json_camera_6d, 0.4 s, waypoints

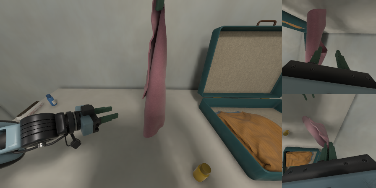R 46 -241 250, -4 50 86, -55 -73 40, 3. L -124 78 400, 71 -8 70, -66 -42 62, 44. Base. Head 0 34. Camera 522, 0 -83 -56
{"right": {"position": [0.046, -0.241, 0.250], "rotation": [-0.835, 0.459, -0.303, -0.549, -0.733, 0.401], "gripper": 0.003}, "left": {"position": [-0.124, 0.078, 0.400], "rotation": [-0.242, 0.905, 0.350, -0.664, -0.417, 0.621], "gripper": 0.044}, "base": [0.000, 0.000, 0.000], "head": [0.000, 0.600]}

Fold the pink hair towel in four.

{"right": {"position": [0.046, -0.243, 0.254], "rotation": [-0.874, 0.397, -0.279, -0.482, -0.775, 0.408], "gripper": 0.000}, "left": {"position": [-0.114, 0.067, 0.388], "rotation": [-0.236, 0.903, 0.360, -0.657, -0.421, 0.625], "gripper": 0.044}, "base": [0.000, 0.000, 0.000], "head": [0.000, 0.601]}
